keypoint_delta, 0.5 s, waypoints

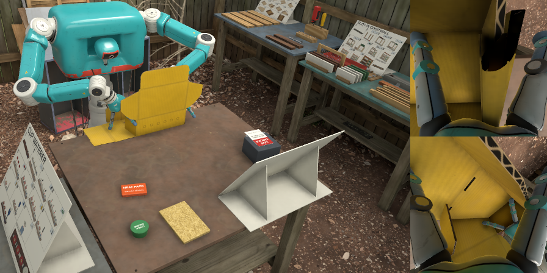R -256 887 1467, 55 77 31, 68 -64 37, 126, tips 0 -105 99, 104 0 100, 0 104 101, -105 0 99. L -58 932 1577, 0 100 -1, 24 1 97, 126, tips 0 96 107, 96 0 109, 0 -100 105, -96 0 108. Base. Camera 1706, 5 55 83, 100 -9 0

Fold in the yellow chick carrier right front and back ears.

R472483468494501497490506512t500504506i494500507m500494508r506500508 L502510501491499503508501499t500500500i511500482m500493487r499500499 B499500499
